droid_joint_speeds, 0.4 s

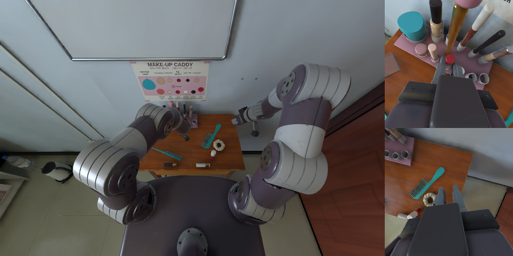R joints 17 17 28 111 -105 -19 67, 464 -242 919, 40 20 -89, 42 -91 -1, 21. L joints -25 16 76 64 70 -32 -31, 523 100 829, 67 25 -70, 35 -94 1, 18. Torso joints 686. Base. Head 0 57. Camera 12 -1 1548, 54 0 -84, 0 -100 0

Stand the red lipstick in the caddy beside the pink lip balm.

[0.00, 0.00, 0.00, 0.00, 0.00, 0.00, 0.00, 0.78, 0.00, 0.04, 0.01, -0.04, -0.02, 0.00, 0.03, 0.65, 0.000, 0.000, 0.000, 0.000, 0.00, 0.00]
